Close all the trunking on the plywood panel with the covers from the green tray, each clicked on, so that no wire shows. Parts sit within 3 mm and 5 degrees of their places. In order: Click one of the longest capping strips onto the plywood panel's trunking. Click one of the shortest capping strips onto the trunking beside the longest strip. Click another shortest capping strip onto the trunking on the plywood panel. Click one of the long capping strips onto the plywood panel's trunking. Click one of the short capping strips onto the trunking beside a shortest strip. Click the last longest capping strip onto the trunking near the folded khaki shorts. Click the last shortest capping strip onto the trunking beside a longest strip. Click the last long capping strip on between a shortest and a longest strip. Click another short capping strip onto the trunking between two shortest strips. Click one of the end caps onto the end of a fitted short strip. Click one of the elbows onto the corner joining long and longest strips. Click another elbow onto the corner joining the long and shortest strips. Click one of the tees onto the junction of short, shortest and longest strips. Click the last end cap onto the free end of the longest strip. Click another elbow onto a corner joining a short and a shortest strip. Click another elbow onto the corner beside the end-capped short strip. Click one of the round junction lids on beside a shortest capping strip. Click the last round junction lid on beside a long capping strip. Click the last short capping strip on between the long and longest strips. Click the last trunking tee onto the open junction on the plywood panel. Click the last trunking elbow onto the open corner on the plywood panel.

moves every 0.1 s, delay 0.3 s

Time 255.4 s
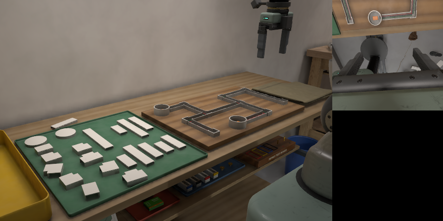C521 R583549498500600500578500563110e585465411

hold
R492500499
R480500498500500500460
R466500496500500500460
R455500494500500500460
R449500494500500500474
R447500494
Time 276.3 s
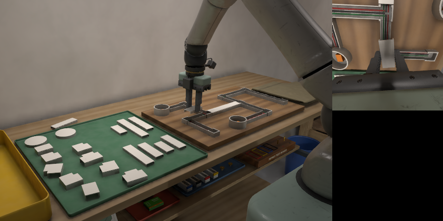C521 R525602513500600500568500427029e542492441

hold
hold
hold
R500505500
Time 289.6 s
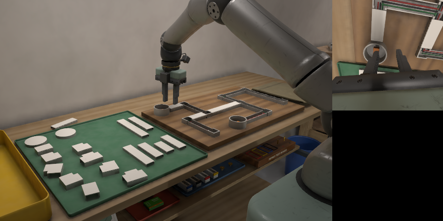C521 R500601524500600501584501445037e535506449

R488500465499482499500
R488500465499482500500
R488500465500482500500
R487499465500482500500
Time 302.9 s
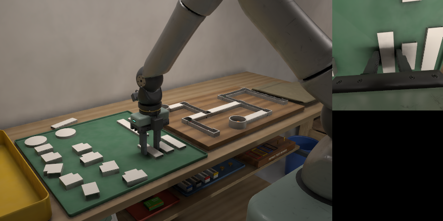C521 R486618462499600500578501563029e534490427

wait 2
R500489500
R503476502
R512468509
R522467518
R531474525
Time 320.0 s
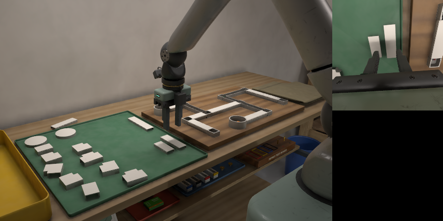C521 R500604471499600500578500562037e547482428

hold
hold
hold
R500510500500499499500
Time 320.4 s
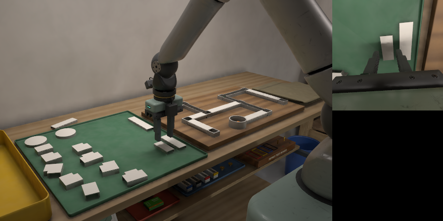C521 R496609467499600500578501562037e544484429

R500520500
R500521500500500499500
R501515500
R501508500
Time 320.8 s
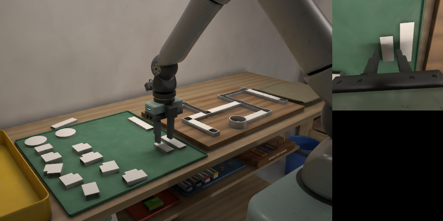C521 R496613467500600500578500563037e542486430

R500503500
hold
R500500500500500500483
hold
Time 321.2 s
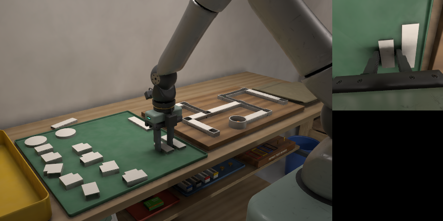C521 R497617467501600500578500563037e540488432

hold
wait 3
R500489500
R502477503
R509468513
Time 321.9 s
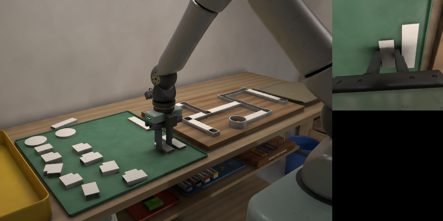C521 R497617467501600500578500563029e540488432

R517468524
R524475532
R527483538
R529491541
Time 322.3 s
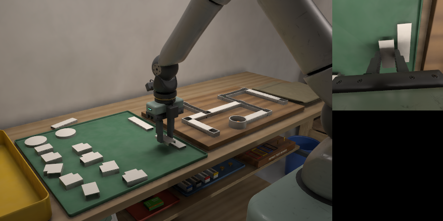C521 R499607471500600500578500563029e547482430

R530495541
R530498541
R530500541
R530500541
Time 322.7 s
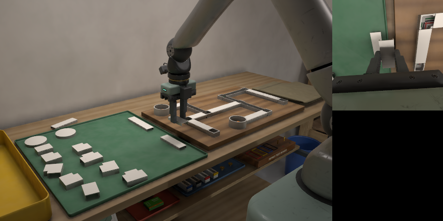C521 R511600488500600500578500563029e554482436

R530500541
R530500542
R531500542
R531500541
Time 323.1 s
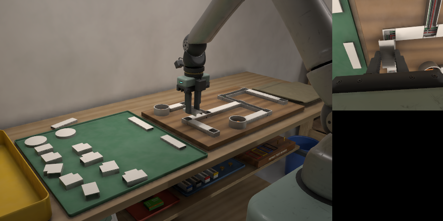C521 R524600506501600500578500563029e560486445

R530500541
R530500541
R530500541
R530500541
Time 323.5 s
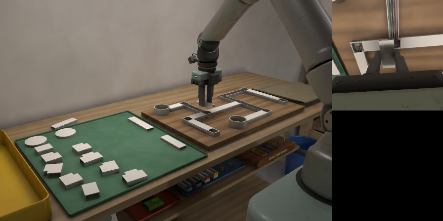C521 R538600524501600499578500563029e565492455

R530501541
R530502542
R530502541
R528504539
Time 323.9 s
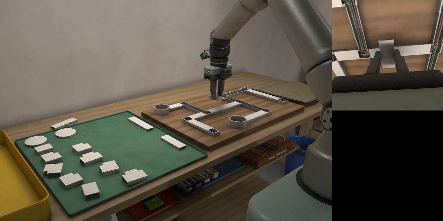C521 R551600542501600500578500563029e571502466

R526507535
R518510525
R510511514
R504507506
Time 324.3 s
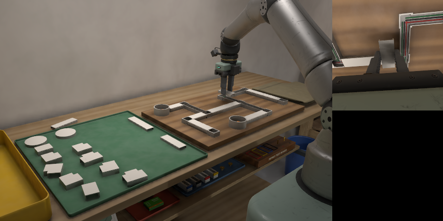C521 R563601560501600499578500563029e577517476

hold
hold
hold
R500506499
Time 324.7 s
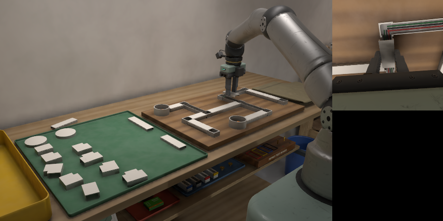C521 R568605566501600500578500563029e578523479

R500512499500499500500
R500513499
R500511500
R500512500
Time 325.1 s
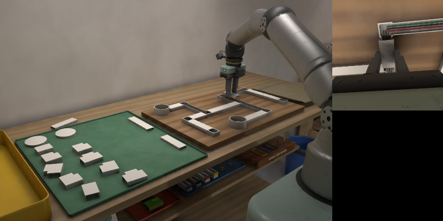C521 R568608565501600500577500563029e578523479

R500515499
R500516500
R499521500
R499523500
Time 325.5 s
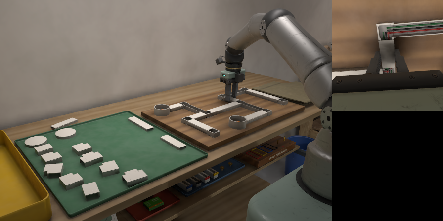C521 R568611565501600500577500563029e578525480

hold
hold
R499511500
R499500500
R499498500
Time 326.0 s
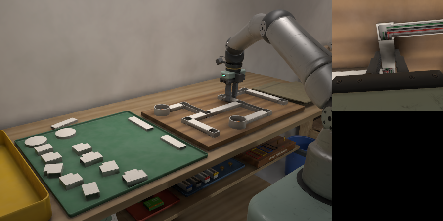C521 R568611565501600500577499563029e578526480

hold
hold
R500500500
hold
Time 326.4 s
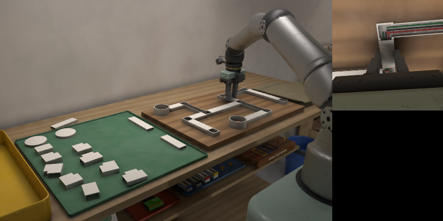C521 R568611565501600500577499563029e578525480

hold
hold
R500500500500500500511
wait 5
R499496499
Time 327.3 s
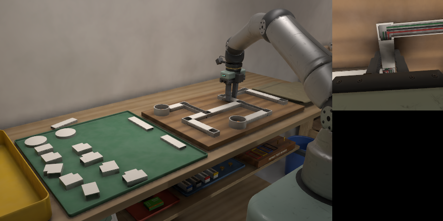C521 R568611565501600500577499563032e578524480

R497484498
R489476493501500501500
R474478484502500502500
R461484476503500503500
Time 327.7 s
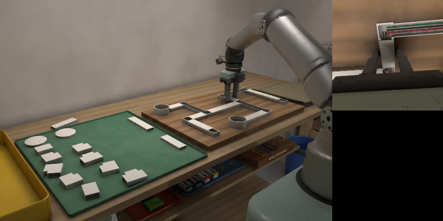C521 R568610565501600500577500563040e578523479

R455490472504500504500
R456495471504500504500
R456498471504500503500
R455500472504500503500
